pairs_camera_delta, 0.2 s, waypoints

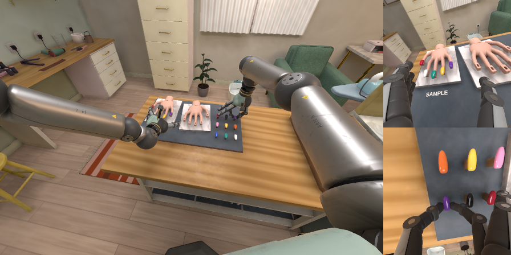R 249 -66 834, -11 68 72, -98 -20 5, 9, tips 0 -15 144, 23 95 135, 0 12 145, -23 95 135. L -137 -47 726, 8 -37 93, 93 36 6, 126, tips 0 76 145, 23 -74 147, 0 -74 147, -23 -74 147. Camera 1414, 0 -70 -71

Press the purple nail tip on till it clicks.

R: position x=+0 y=-2 z=-1 grip=-9 thumb thumb_x=+0 thumb_y=+5 thumb_z=-2 index index_x=+0 index_y=-6 index_z=+4 middle middle_x=+0 middle_y=-7 middle_z=-3 ring ring_x=+0 ring_y=-6 ring_z=+4 | L: position x=+0 y=+0 z=+0
